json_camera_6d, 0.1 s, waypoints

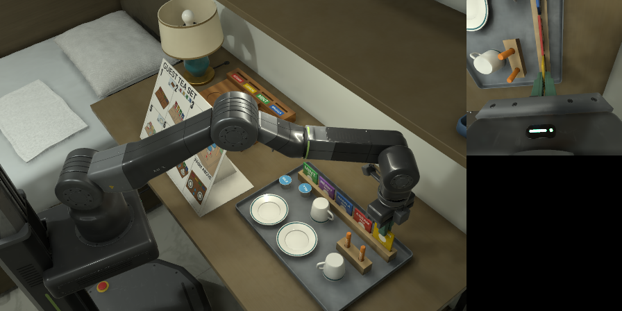R 379 184 1197, 9 69 72, 83 -45 33, 3. Base. Camera 1126, -10 -68 -72
{"arm": {"position": [0.379, 0.184, 1.197], "rotation": [-0.551, -0.565, 0.614, 0.829, -0.453, 0.327], "gripper": 0.003}, "base": [0.000, 0.000, 0.000]}

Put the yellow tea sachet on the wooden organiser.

{"arm": {"position": [0.378, 0.174, 1.193], "rotation": [-0.560, -0.560, 0.610, 0.823, -0.459, 0.335], "gripper": 0.000}, "base": [0.000, 0.000, 0.000]}
